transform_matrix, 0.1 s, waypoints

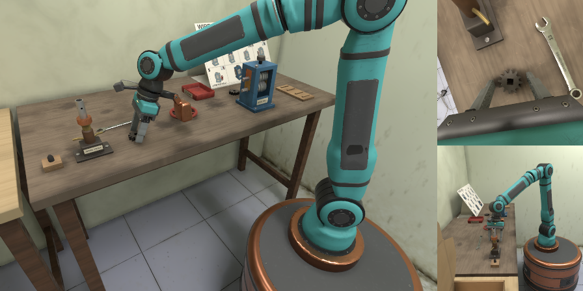R 288 644 816, -11 36 -93, 96 29 0, 68. Base. Camera -460 532 1257, 81 -18 -55, -18 -98 4
matrix: -0.270 0.956 -0.111 0.288 0.887 0.292 0.359 0.644 0.375 -0.002 -0.927 0.816; gripper: 0.068
base: 0.000 0.000 0.000

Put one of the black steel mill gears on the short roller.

matrix: -0.269 0.957 -0.109 0.288 0.888 0.290 0.358 0.644 0.374 -0.001 -0.927 0.816; gripper: 0.037
